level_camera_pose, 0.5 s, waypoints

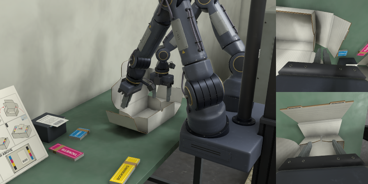R 122 622 1623, 1 100 0, 82 0 -57, 71. L -52 575 1407, -29 94 19, -57 0 -82, 7. Base. Camera 1483, 0 34 94, 100 -1 0
R530655656501600500582500443071 L487644602471594519443500418007 B500500500

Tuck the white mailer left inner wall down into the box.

R530657655500600500582500443070 L474639582479597515443500418060
